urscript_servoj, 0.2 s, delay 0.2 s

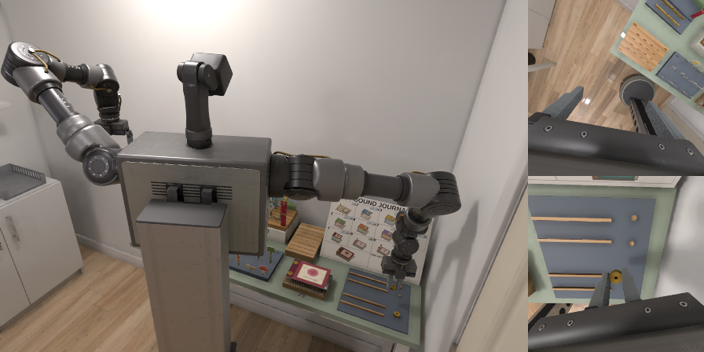R joints 46 86 -100 91 -36 -3 -82, 243 -647 887, 0 -1 -100, -9 -100 1, 21. L joints -24 133 24 117 -65 31 142, 424 436 1292, 0 0 -100, 0 -100 0, 110. Torso joints 917. Base. Camera -719 -216 1797, 89 6 -45, 8 -100 3
servoj([0.7982, 1.5093, -1.7385, 1.5822, -0.6293, -0.0578, -1.4341]) # right
rq_move(207) # right
servoj([-0.4141, 2.3185, 0.4198, 2.0393, -1.1329, 0.5385, 2.4770]) # left
rq_move(0) # left
set_torso([0.917])
set_base([0.000, 0.000, 0.0000])

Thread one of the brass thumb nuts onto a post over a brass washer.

servoj([0.9737, 1.3804, -1.8239, 1.8335, -0.7690, -0.3023, -1.9005]) # right
rq_move(227) # right
servoj([-0.4106, 2.3158, 0.4183, 2.0405, -1.1342, 0.5387, 2.4752]) # left
set_base([0.000, 0.000, -0.0001])
